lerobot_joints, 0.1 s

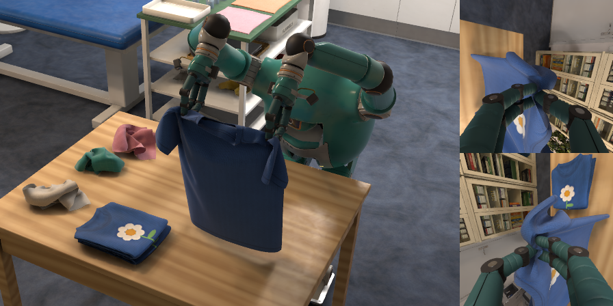R joints 157 43 -78 45 -99 86 35, 735 -106 1168, 70 1 -72, -72 0 -70, 0, tips 0 -6 143, 12 6 145, -12 7 145. L joints 162 46 -94 48 -87 81 36, 733 127 1163, 69 1 -72, 72 0 69, 0, tips 0 6 142, 12 -7 144, -12 -7 145. Torso joints 274. Base. Camera 1959 625 1978, -75 -37 -55, -46 89 2
{"right_j1.pos": 157.0, "right_j2.pos": 42.6, "right_j3.pos": -78.1, "right_j4.pos": 45.0, "right_j5.pos": -98.8, "right_j6.pos": 85.8, "right_j7.pos": 35.3, "right_grip.pos": 0, "right_thumb_x.pos": 0.0, "right_thumb_y.pos": -6.3, "right_thumb_z.pos": 142.8, "right_index_x.pos": 11.5, "right_index_y.pos": 6.1, "right_index_z.pos": 144.6, "right_middle_x.pos": -11.5, "right_middle_y.pos": 7.1, "right_middle_z.pos": 144.6, "left_j1.pos": 162.2, "left_j2.pos": 46.1, "left_j3.pos": -93.7, "left_j4.pos": 48.1, "left_j5.pos": -86.6, "left_j6.pos": 80.5, "left_j7.pos": 35.6, "left_grip.pos": 0, "left_thumb_x.pos": 0.0, "left_thumb_y.pos": 5.5, "left_thumb_z.pos": 142.4, "left_index_x.pos": 11.5, "left_index_y.pos": -7.0, "left_index_z.pos": 144.2, "left_middle_x.pos": -11.5, "left_middle_y.pos": -7.2, "left_middle_z.pos": 144.6, "t1.pos": 273.8, "forward.pos": 0.0, "left.pos": 0.0, "turn_left.pos": 0.0}

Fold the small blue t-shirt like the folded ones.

{"right_j1.pos": 155.0, "right_j2.pos": 47.8, "right_j3.pos": -78.4, "right_j4.pos": 56.9, "right_j5.pos": -100.3, "right_j6.pos": 83.9, "right_j7.pos": 42.2, "right_grip.pos": 0, "right_thumb_x.pos": 0.0, "right_thumb_y.pos": 15.7, "right_thumb_z.pos": 129.0, "right_index_x.pos": 11.5, "right_index_y.pos": -12.0, "right_index_z.pos": 135.0, "right_middle_x.pos": -11.5, "right_middle_y.pos": -11.7, "right_middle_z.pos": 134.9, "left_j1.pos": 159.3, "left_j2.pos": 50.7, "left_j3.pos": -88.6, "left_j4.pos": 58.6, "left_j5.pos": -92.7, "left_j6.pos": 80.3, "left_j7.pos": 42.0, "left_grip.pos": 0, "left_thumb_x.pos": 0.0, "left_thumb_y.pos": -15.6, "left_thumb_z.pos": 129.0, "left_index_x.pos": 11.5, "left_index_y.pos": 10.2, "left_index_z.pos": 135.4, "left_middle_x.pos": -11.5, "left_middle_y.pos": 11.0, "left_middle_z.pos": 135.5, "t1.pos": 274.9, "forward.pos": 0.0, "left.pos": 0.0, "turn_left.pos": 0.0}
